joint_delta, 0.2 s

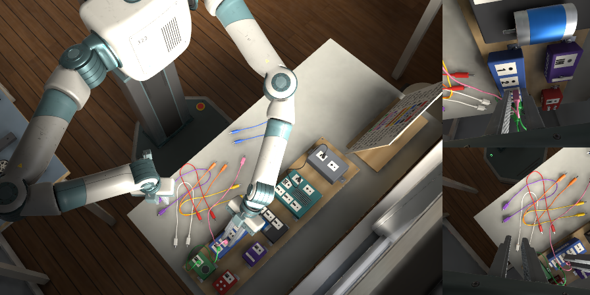R joints 103 64 -114 132 -95 77 -67, 443 -323 210, 0 0 -100, 71 71 0, 22. L joints 74 -4 -103 54 109 -41 -44, 660 -240 66, -1 -59 -80, 100 -1 0, 22. Torso joints 800. Base. Camera 937 -375 1589, -33 21 -92, 68 73 -7

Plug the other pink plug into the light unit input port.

R498496500499499498503512 L518523498541494500524500 B500500500
